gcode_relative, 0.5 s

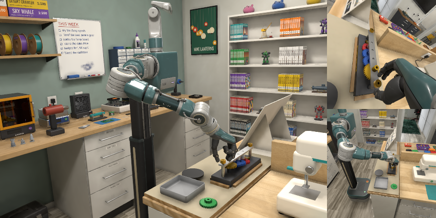R 543 -230 124, -1 0 -100, 59 81 -1, 32, tips 15 23 124, 23 70 125, 6 70 125, -9 40 66, -21 39 60. Base. Camera 990 -1192 550, -59 78 -20, 80 60 -5

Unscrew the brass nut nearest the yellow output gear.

G91 G1 X-0.1 Y0.8 Z-0.5 A-0.4 B-0.2 C-29.2 S31.7
